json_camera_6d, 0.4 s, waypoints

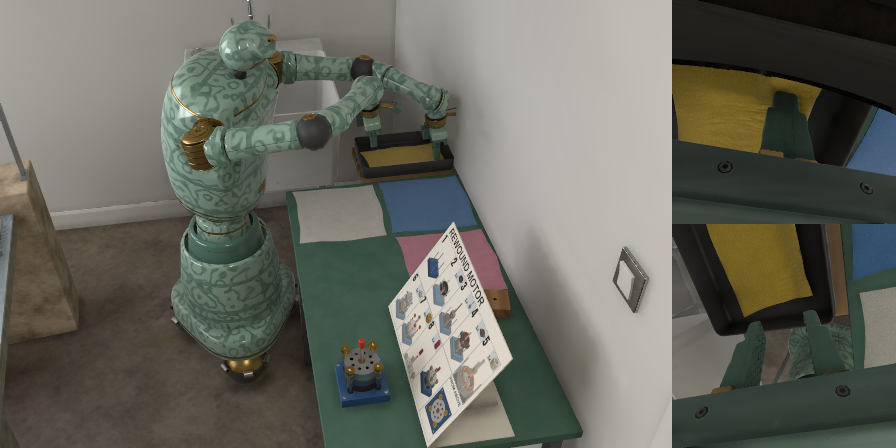R 114 -267 2221, 12 57 81, 13 80 -58, 35. L 327 -224 2327, 10 76 64, 12 63 -77, 0. Base. Camera 1335, -2 -77 -63
{"right": {"position": [0.114, -0.267, 2.221], "rotation": [0.985, -0.174, -0.018, 0.131, 0.802, -0.582], "gripper": 0.035}, "left": {"position": [0.327, -0.224, 2.327], "rotation": [0.987, -0.155, 0.030, 0.122, 0.628, -0.769], "gripper": 0.000}, "base": [0.000, 0.000, 0.000]}

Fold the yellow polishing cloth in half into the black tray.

{"right": {"position": [0.114, -0.267, 2.221], "rotation": [0.985, -0.174, -0.018, 0.131, 0.802, -0.582], "gripper": 0.035}, "left": {"position": [0.327, -0.219, 2.331], "rotation": [0.987, -0.155, 0.030, 0.122, 0.627, -0.769], "gripper": 0.000}, "base": [0.000, 0.000, 0.000]}
